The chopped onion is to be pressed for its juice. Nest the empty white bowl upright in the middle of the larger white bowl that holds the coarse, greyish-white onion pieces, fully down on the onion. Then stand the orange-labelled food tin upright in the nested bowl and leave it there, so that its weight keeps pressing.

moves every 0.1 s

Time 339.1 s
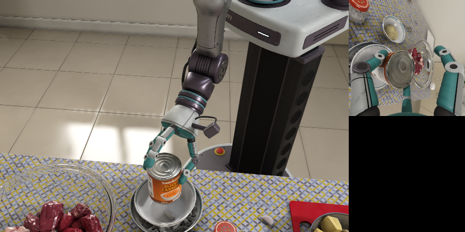C541 R491632363459555427411458518085t500454624i553531623m465520626e518543411

R501499502
hold
hold
hold
hold
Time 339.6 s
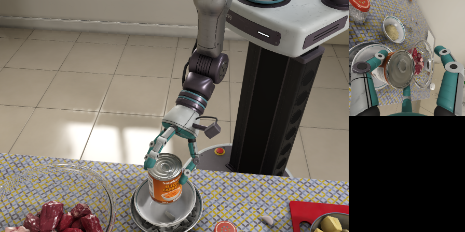C541 R492632363459555427411458518085t500454624i553531623m465520626e518543411

hold
hold
hold
hold
hold
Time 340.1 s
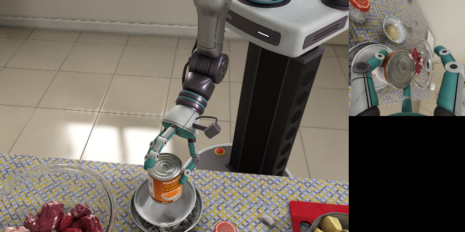C541 R492632363459555427411458518085t500454624i553531623m465520626e518543411

hold
hold
R499504503
R499511504500500501500
R499518503500499502500
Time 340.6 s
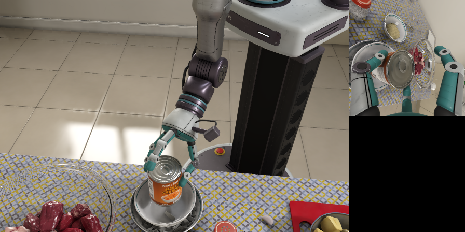C541 R491635364459555427411457517085t500454624i553531623m465520626e517546411

R500523503
R500523503
R500519502
R500514502
R500510502
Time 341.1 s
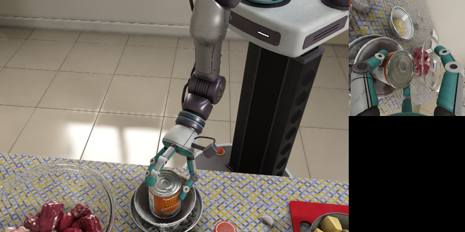C541 R491646364459555427412456517085t500454624i553531623m465520626e516557409

R500508502
R499507502
R499506501
hold
hold
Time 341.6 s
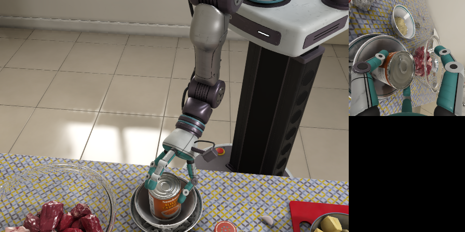C541 R491648364459554427412456517085t500455624i553531623m465520626e516560408

R499501502
hold
hold
hold
hold
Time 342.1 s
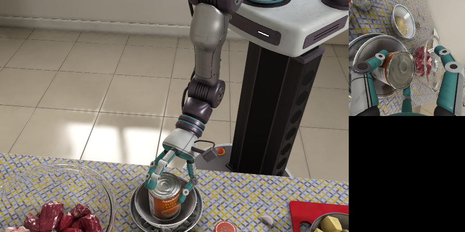C541 R491648364459555427412456517085t500455624i553531623m465520626e516560408

hold
hold
hold
R499502501t500498500m515492498
Rt500499500m503499500
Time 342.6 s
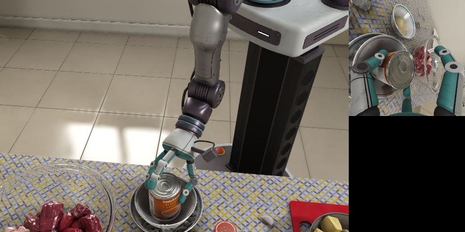C541 R491649364459554427412456517086t500452624i553531623m466520626e516560408

Rt500499500i502501500m498501500
Rt500500501i504502500m495503500
Rt500493500i506503500m488507500
Rt500487499m483510498
Rt500489499i499500500m486508498
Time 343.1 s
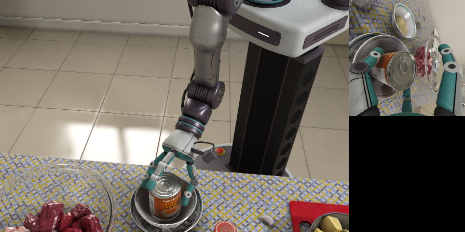C541 R491649364459555427412456517107t500442623i560534623m452528625e516560408

Rt500494499i495497500
R500496502t500499500i493496500m498501498
R500489502
R501481503i498499500m500500499
R502472506
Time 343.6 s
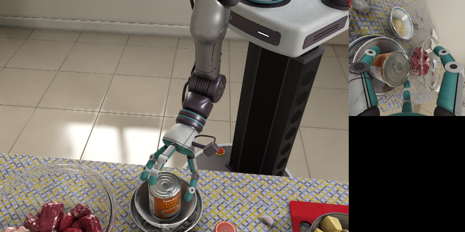C541 R492644364459555427412456517107t500439623i552530623m448530623e516556409

R504465510
R507462515
R509463519
R511468522
R511474522
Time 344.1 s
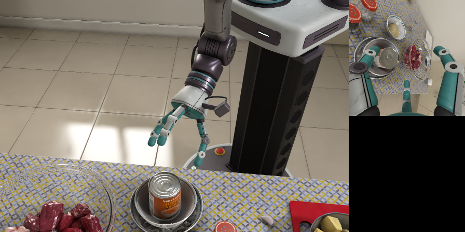C541 R497625373459555427412456517107t500439623i553530623m448530623e519538413

R508483518
R505490512
R502496507
hold
hold
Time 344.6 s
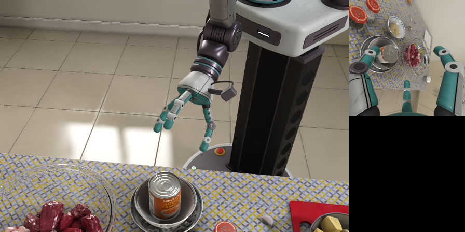C541 R499621377459555427412456517107t500439623i553530623m448530623e520533415

hold
hold
hold
R498500501
hold
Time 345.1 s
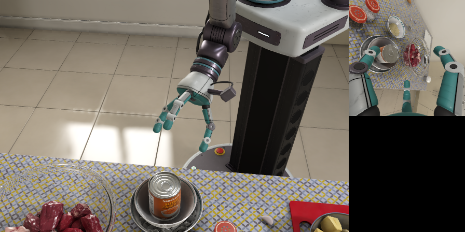C541 R499622377459555427412456517107t500439623i553530623m448530623e520533415

hold
hold
R500499502
hold
hold
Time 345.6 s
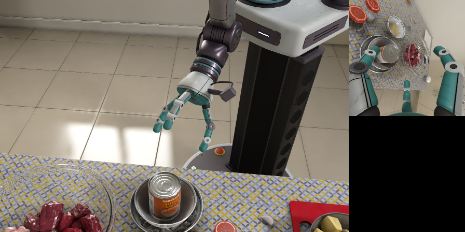C541 R499622377459555427412456517107t500439623i553530623m448530623e520533415

hold
hold
hold
hold
hold
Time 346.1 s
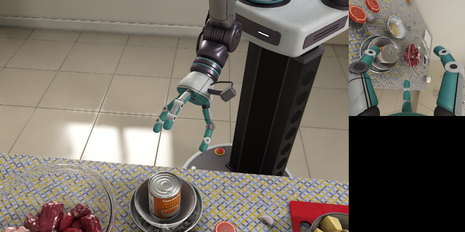C541 R499622377459555427412456517107t500439623i553530623m448530623e520533415

hold
hold
hold
hold
hold
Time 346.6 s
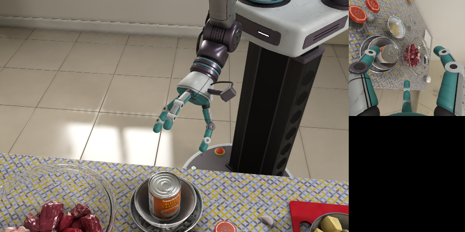C541 R499622377459555427412456517107t500439623i553530623m448530623e520533415

hold
hold
hold
hold
hold
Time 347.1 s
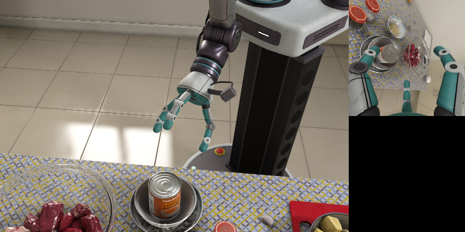C541 R499622377459555427412456517107t500439623i553530623m448530623e520533415

done
